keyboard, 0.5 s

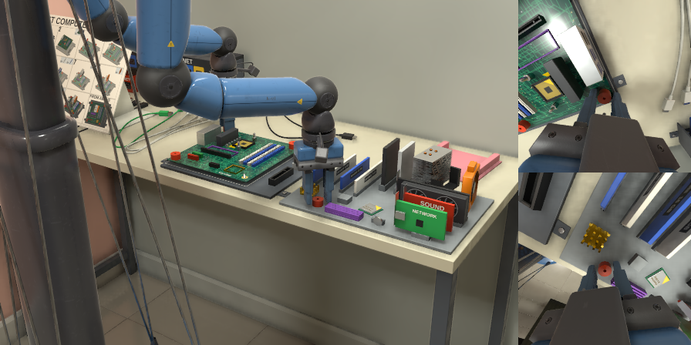R 108 640 1272, 0 100 0, 98 0 17, 32. L -102 626 1689, 1 100 0, -34 1 94, 29. Base. Camera 1489, -1 42 91, 100 3 0

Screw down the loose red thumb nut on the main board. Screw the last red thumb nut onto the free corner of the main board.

R> f1 x16 L> x13
